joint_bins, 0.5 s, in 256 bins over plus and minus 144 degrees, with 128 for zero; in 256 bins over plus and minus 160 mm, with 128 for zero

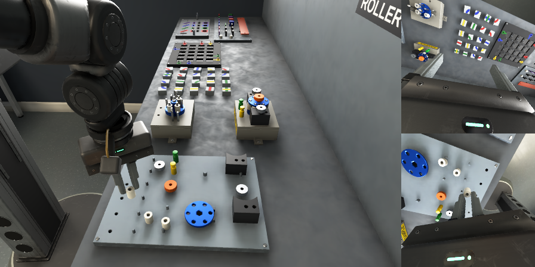R joints 106 45 -121 122 -67 -1 48, 439 -311 68, 0 0 -100, -90 -43 -1, 15. L joints 132 15 -131 76 -74 46 143, 590 228 332, 0 0 -100, 0 100 0, 110. Torso joints 758. Base. Camera 573 -646 449, 2 79 -62, 100 -3 -2

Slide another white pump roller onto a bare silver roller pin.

130 114 133 125 127 134 140 1 128 128 128 128 128 128 128 255 129 128 128 128
